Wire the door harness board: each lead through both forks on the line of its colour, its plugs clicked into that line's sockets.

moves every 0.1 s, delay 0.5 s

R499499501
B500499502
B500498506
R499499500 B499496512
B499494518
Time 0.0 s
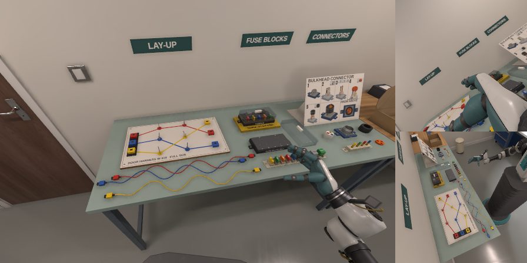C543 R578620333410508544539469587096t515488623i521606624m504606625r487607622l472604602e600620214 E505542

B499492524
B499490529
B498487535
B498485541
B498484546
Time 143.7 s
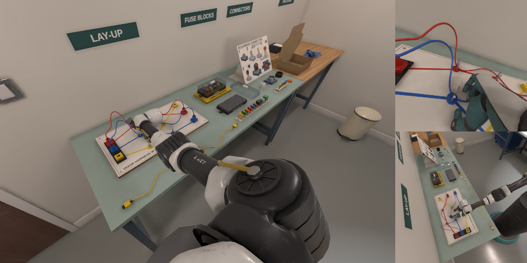C546 R422674406477597488456500590025t517519607i517575608m506543574r490541565l478539559e482605322 E448545

R501497497
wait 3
R501487498
R501476498t500501500i500499500
R502462499
R504455500
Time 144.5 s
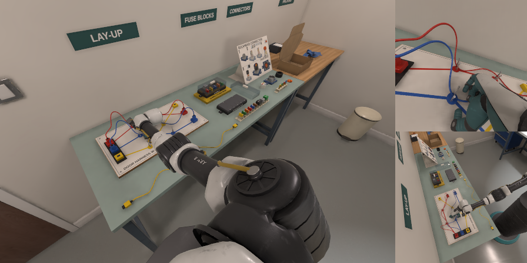C546 R422674406476597488456500590025t517519607i516575608m506543574r490540566l479539560e483606322 E448545

R512452504499501501500
R524458509498502501500
R539469515497503503500
R550478519496504504500
R557484521496505505500
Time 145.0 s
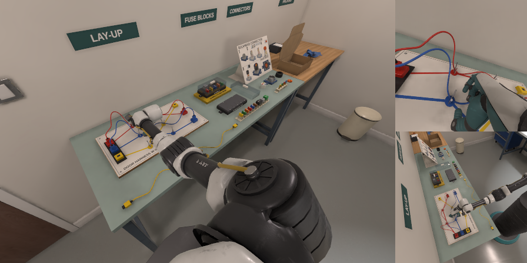C546 R423667406477597489456500590024t517519607i517574608m506543574r490540566l479539560e486610321 E448545

R557484521496505505500
R556485521497504505500
R555485521498504505500
R556485521499504505500
R556485521499503505500
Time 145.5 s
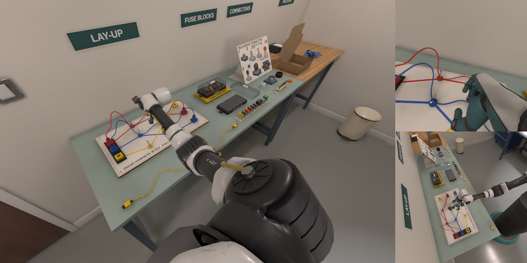C546 R437650412473595486460502592024t517520607i517574608m506543574r490540566l479539560e499612326 E448545

R556485520500503506500
R555485520500503506500
R545487516500502504500
R533490511500501503500
R517494505
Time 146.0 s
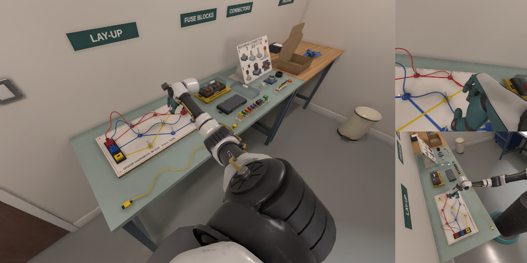C546 R464643423464592484467503594024t517520607i517574608m506543574r490540566l479539560e522608333 E448545

hold
R500498498
hold
hold
hold
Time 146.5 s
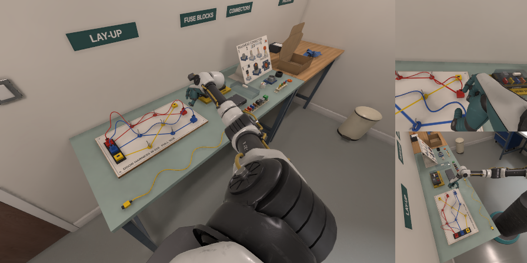C546 R487637433456588485470501595024t517520607i517574608m506543574r490540566l479539560e536599338 E448545

hold
hold
R499498498
hold
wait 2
R497495497502500495500t500504500i500495500
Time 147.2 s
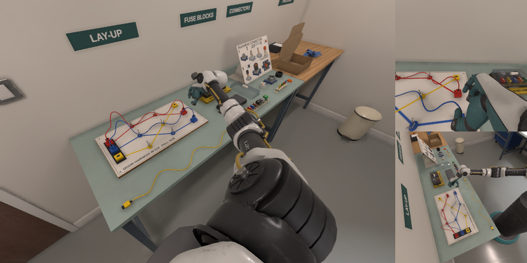C546 R489637433455588486470500595024t517520607i517574608m506543574r490540566l479539560e537598338 E448545

R492492497504500489500
R485491496507499482500i500495500
R481492496508498478500t500503500i500496500
R477496495509498475500
R476501494509498474500t500502500
R473507493509498474500t500499500i500499500
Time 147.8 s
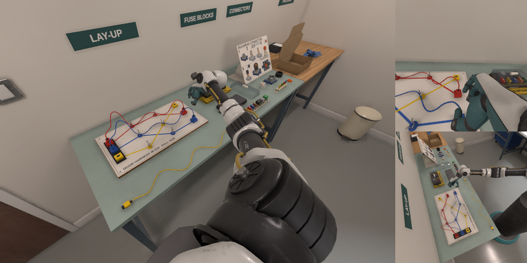C546 R488637433457589486470500595022t517521607i517573608m506543574r490540566l479539560e537599338 E448545

R472511493509498474500t501502499i501496499m500500498r500500499l500500499
R470516491509498474500t500500499i500499499m500501500r500501500
R469521491509498474500t500504499i500497499m500500499r500500499l500500499
R472531491508498478500t500501501i499502501m500500501r500500501l500500501
R479537493506498484500l500500501
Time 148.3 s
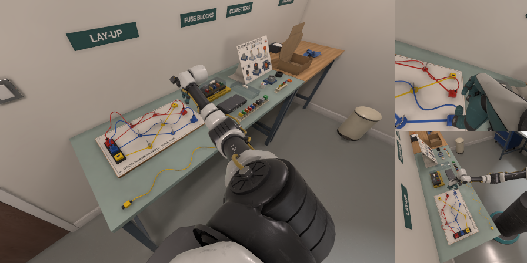C546 R480635432493600498468499595014t517526607i517567608m506543574r490540566l479539560e520604336 E448545

R490535495504499491500
R497524498i500501500
R501513499
hold
hold
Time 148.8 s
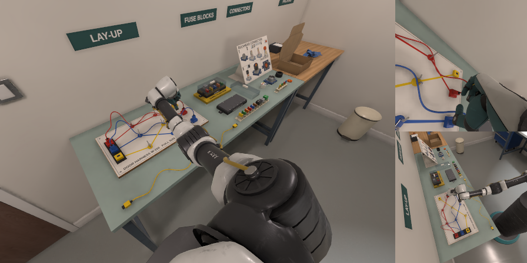C546 R468645430534593513464500593011t517528606i518564607m506543573r490540565l479539559e495606330 E448545

hold
R500500490500501500500i500499500
R501503482500502500500
R505511478500502500500
R508516481500502500500
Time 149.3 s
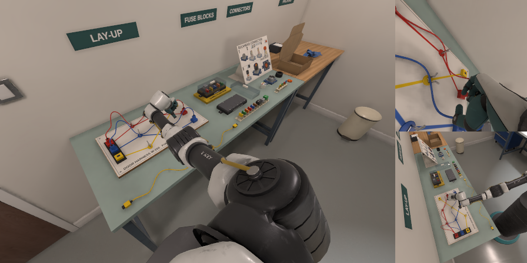C546 R465657430541590516464500593012t517528607i517567608m506543574r490540566l479539560e490604328 E448545

R510519489
R509518497
R508514501
R505507501
R502501499
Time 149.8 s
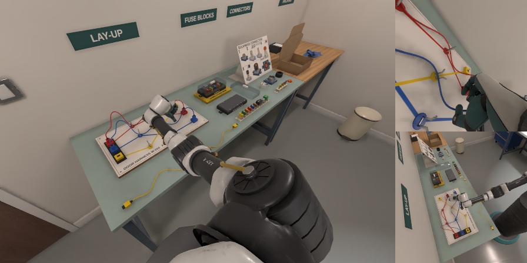C546 R466660424541590515466500594012t517527607i517566608m506543574r490540566l479539560e493611324 E448545

hold
hold
hold
Rt500505499i500495500
hold
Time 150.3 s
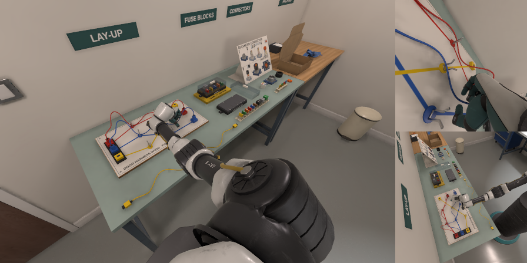C546 R470668423541590515466500594012t517527607i517566608m506543574r490540566l479539560e496614323 E448545

Ri501495500
Ri501495500
Rt500501500i500495500
Rt500502501i500495500
Rt500503501i500495500
Rt501504500i501495500
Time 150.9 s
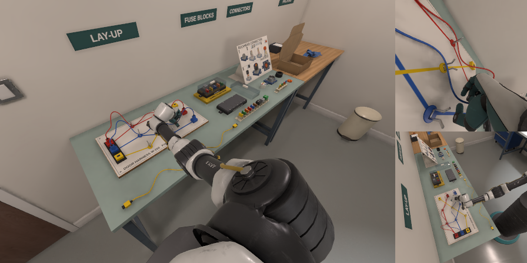C546 R470668423541590515466500594007t517531606i518562608m506543574r490540566l479539560e496614323 E448545

Ri501496499
Rt500503499i501495498
Rt500504499i501495498
Rt500505499
Rt500501499i500498499
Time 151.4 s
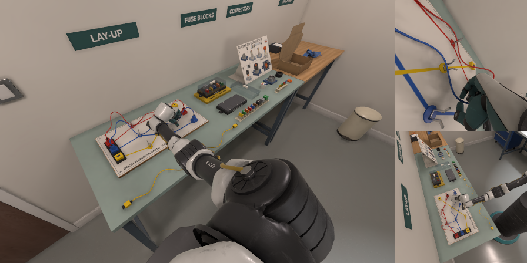C546 R470668423541590515466500594000t517534607i519555608m506543574r490540566l479539560e496614323 E448545

Rt500505497i500495497m500500498r500500498l500500498
Rt501508496i501492495m500500497r500500497l501500497
Rt501509496m500500497r500500497
Rm500500497r500500497l501501497
Rm500500497r500500497
Rm500500497r500500497l500500498
Rm500500497r500500497l500500498
Rm500500497l500500498
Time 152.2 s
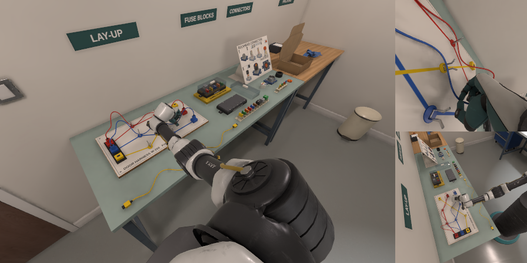C546 R470668423541590515466500594000t518537607i519551608m506543572r490540564l479539558e496614323 E448545

Rm500500497r500501497l500501498
R501494499499500502500m500500497l500501498
R502486499497499507500
R503479497495499513500m500501498r499501499l500501499
R503477492493498518500l500501499
R501482483492497521500m500501499r500501499
R499490475491496523500r500502499
R497497471492497521500
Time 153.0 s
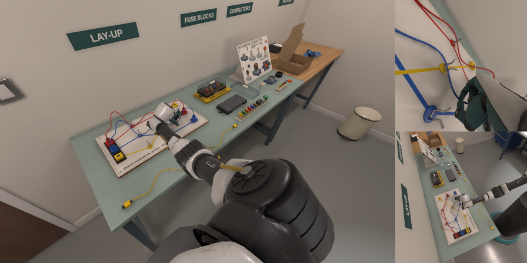C546 R470667423541590514466500594000t518537607i519551608m507544565r490541557l479541552e496614323 E448545

R497499476493498517500
R498499483495499511500
R499499492
hold
hold
